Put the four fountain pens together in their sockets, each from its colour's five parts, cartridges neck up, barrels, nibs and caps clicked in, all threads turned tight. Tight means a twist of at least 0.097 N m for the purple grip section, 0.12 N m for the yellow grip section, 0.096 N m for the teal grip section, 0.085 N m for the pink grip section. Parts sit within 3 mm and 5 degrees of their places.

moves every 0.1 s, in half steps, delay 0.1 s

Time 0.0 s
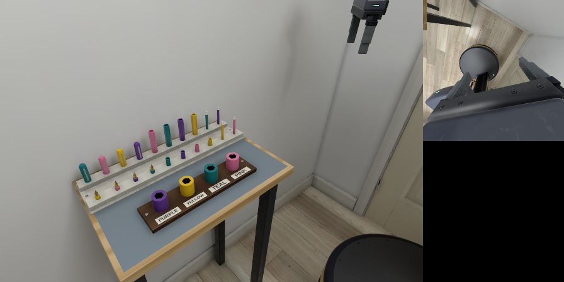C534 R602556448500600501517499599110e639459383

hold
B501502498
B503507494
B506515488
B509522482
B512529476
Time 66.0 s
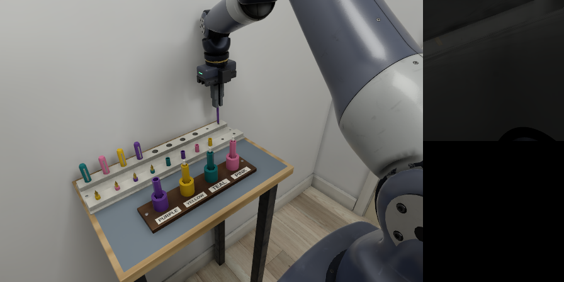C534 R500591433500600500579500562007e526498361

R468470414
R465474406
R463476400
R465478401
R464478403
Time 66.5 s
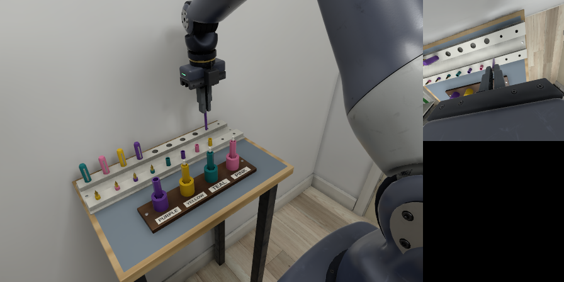C534 R490584408500600501579499562007e523482346

R463478405
R464480403
R464480403
R464480403
R464480403
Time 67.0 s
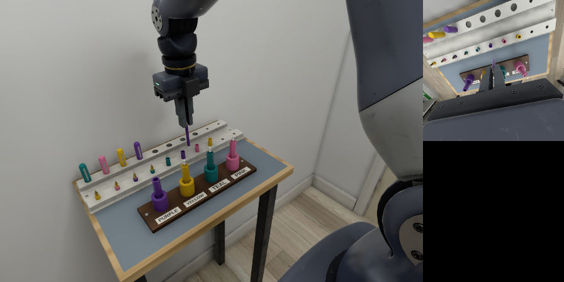C534 R480579382500600501579499562007e521471330

R462480402
R463482405
R468486414
R473488426
R480492447
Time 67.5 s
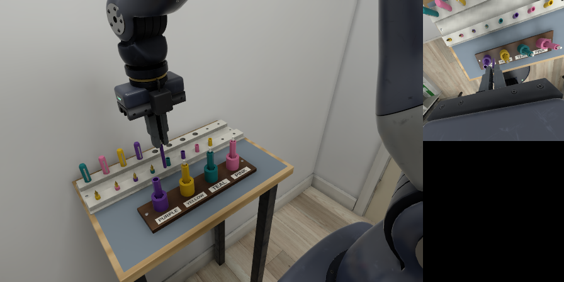C534 R470575356500600501579499562007e521464315

R488496467
R495498484
hold
R503500499
hold
hold
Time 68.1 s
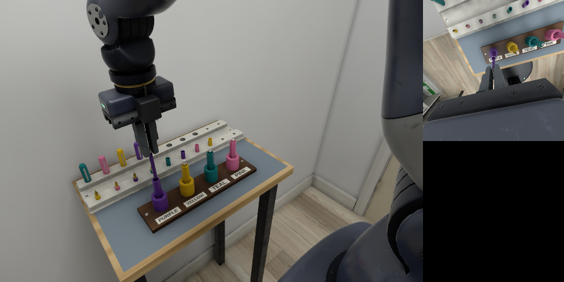C534 R467574350500600500579500562007e521463311

hold
R502500501
hold
hold
R502498501
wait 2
R502504501499500502500
R502508501498500504500
R500512500
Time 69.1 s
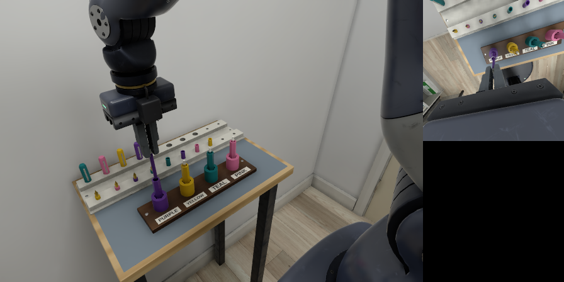C534 R467575350499600500579501562007e521463311

R500516500
R502524501
R502530501
R503536499
R503544499
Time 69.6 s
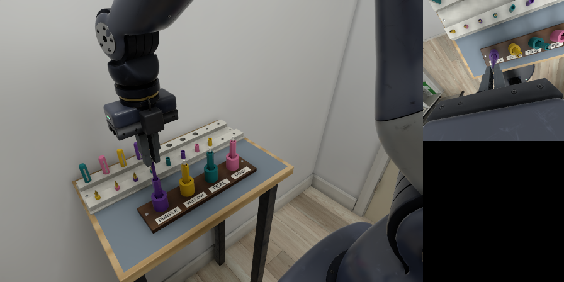C534 R467581350498600500579501562007e518465313

R503544499
R503540499
R503532499
R503526499
R503518499
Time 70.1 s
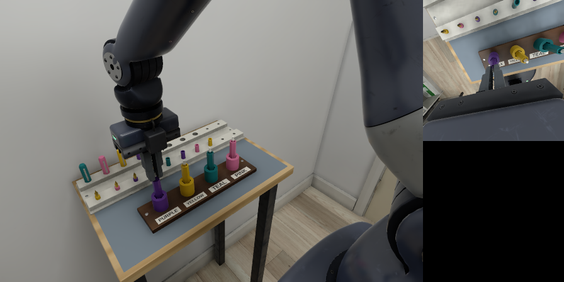C534 R467590350498600500579502562007e513468317

hold
R502504501498500499500
R502498501
hold
hold
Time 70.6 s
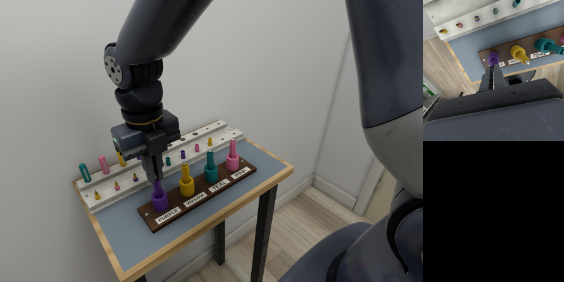C534 R467590350499600499579502562007e513469317

R503498499500500500513
hold
hold
hold
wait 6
R502482501503500499504
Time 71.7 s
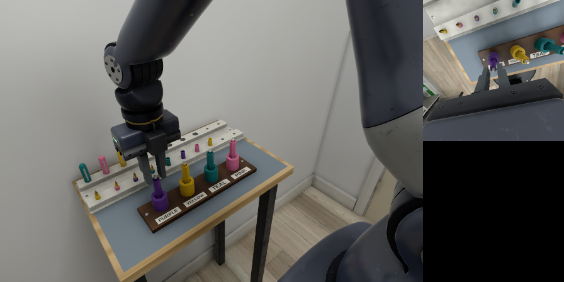C534 R467590350499600499579502562020e513469317

R502466505
R503466521
R502482544
R500512565
R500540579
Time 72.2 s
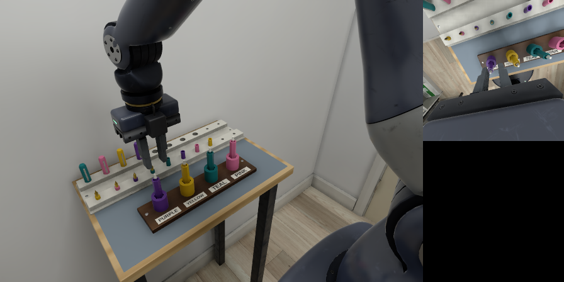C534 R467585357499600500579501562024e515468317

R501552586
R500550583
R500546574
R502540562
R502532544
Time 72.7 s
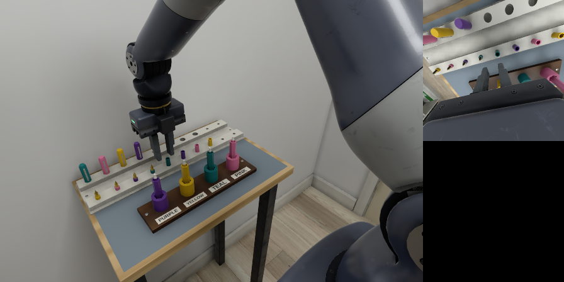C534 R467598379500600499579501562024e509480334

R501522525
R501510512
hold
hold
hold
hold
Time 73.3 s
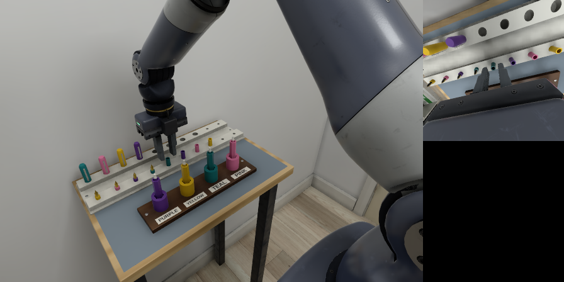C534 R467602384499600500579500562024e507485339

hold
R501498498
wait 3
R502510496
R502522496
R503524499
R502518501
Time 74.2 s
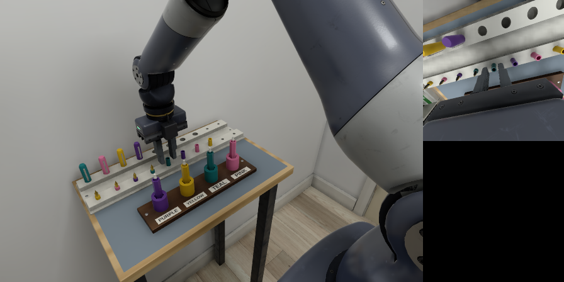C534 R467606384500600500579500562024e506486339

R503510499
R503504499
hold
R501500498500500500477
hold
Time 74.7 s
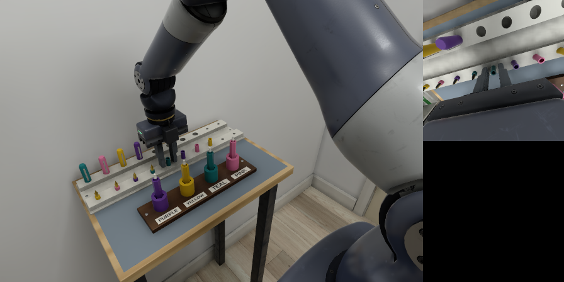C534 R467608384499600500579500562024e505488341

hold
hold
hold
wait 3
R503484499500456500500
R503468499502410501500
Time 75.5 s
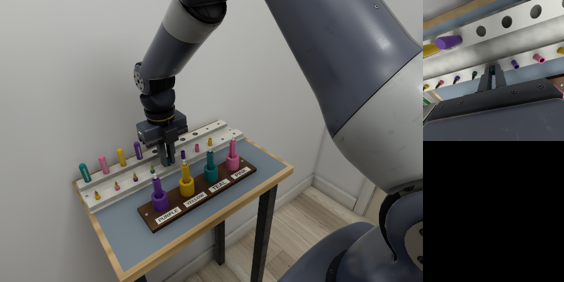C534 R467608384500600500579500562011e505488341

R508452497502394501500
R517442493500394500500
R531438487500392500500
R546440481500392500500
R557446475500394500500
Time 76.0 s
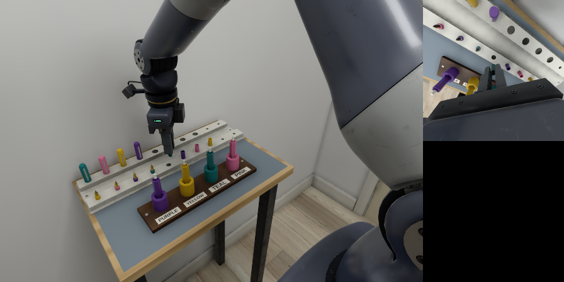C534 R470595382499600500496499600011e511479335

R564452472500394500500
R566458471501392498500
R564466472501392498500
R555478476500392500500
R547486479500392500500
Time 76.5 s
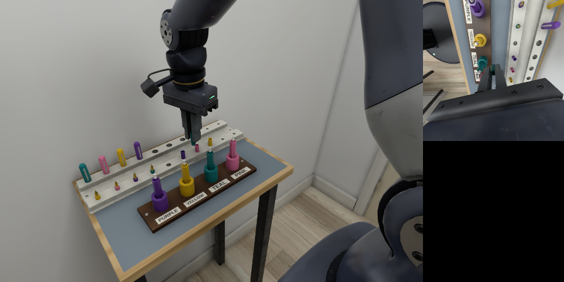C534 R487583375500600501413499549011e524467325

R534496486500394500500
R522502491500402500500
R512504495500438500500
R503500499500478500500
hold
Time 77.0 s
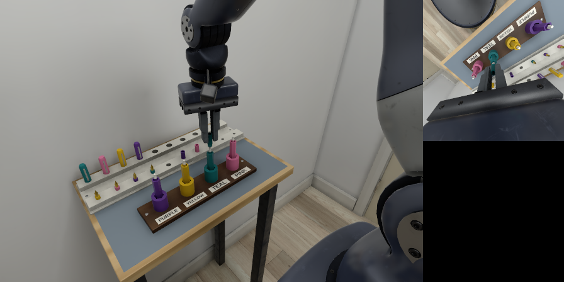C534 R495582371499600500406499465011e529464322

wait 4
R502500501
hold
hold
hold
R501504498
R501508498
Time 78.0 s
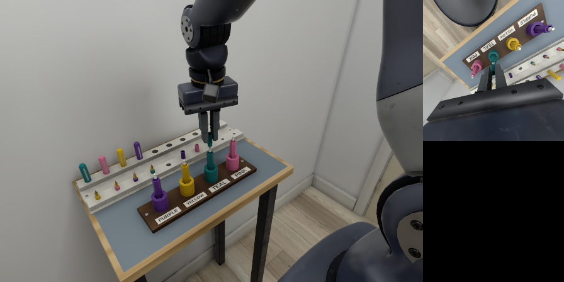C534 R495582372500600500407500463011e529464322

R501512498
R502514501
R502516501
R503516499
R501514498
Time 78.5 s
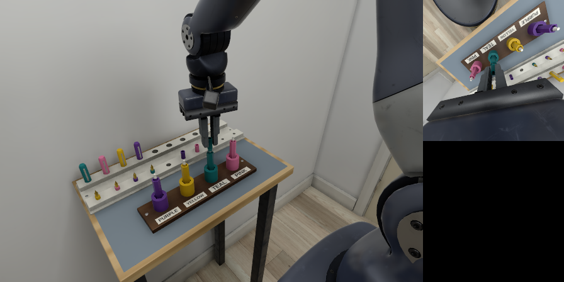C534 R495586372500600500407500463011e527466324

R501510498501508498500
R501504498501546498500
R503504499500588500500
R503504499500608500500
R503504499500612500500
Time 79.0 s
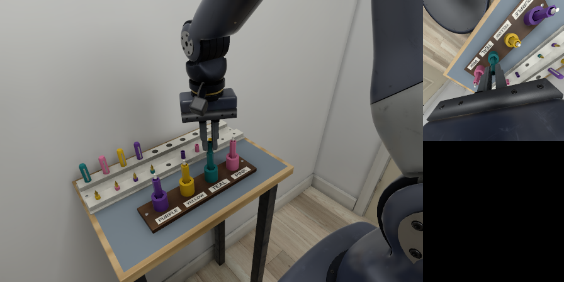C534 R495588372500600500400500496011e527466325

R503504499500610500500
R503504499500610500500
R503504499500610500500
R503504499500612500500
R503504499500610500500
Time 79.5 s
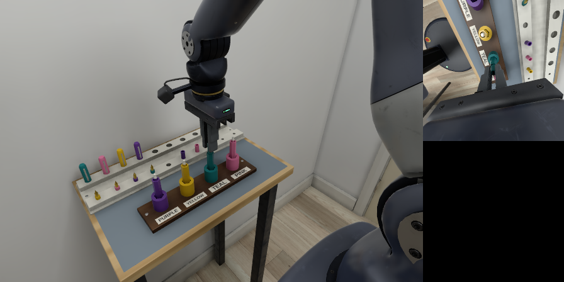C534 R495588372500600501447499585011e527466325

R501504498500610500500
R501504498500610500500
R503504499500612500500
R503504499500610500500
R503504499500612500500
